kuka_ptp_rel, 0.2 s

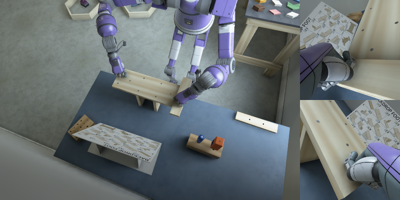R joints 95 74 -79 108 83 -45 -2, 503 -280 159, 2 0 -100, 82 58 2, 0, tips 38 81 83, 21 43 64, 6 40 61, -10 38 59. L joints 65 21 -16 97 -131 92 159, 564 127 180, 3 -1 -100, -66 75 -3, 0, tips 38 -82 83, 21 -43 64, 5 -39 62, -10 -37 59. Torso joints 424. Base. Camera 1007 196 1194, -36 -22 -91, -37 93 -8

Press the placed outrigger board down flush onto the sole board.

R: PTP_REL {A1 -0.03, A2 0.19, A3 0.02, A4 0.11, A5 0.07, A6 0.06, A7 -0.10}
R: SET_thumb({thumb_x -0.3, thumb_y -0.2, thumb_z -1.4})
L: PTP_REL {A1 -0.16, A2 0.10, A3 0.08, A4 0.32, A5 0.04, A6 0.08, A7 0.08}
L: SET_thumb({thumb_x -0.4, thumb_y 1.3, thumb_z -0.6})
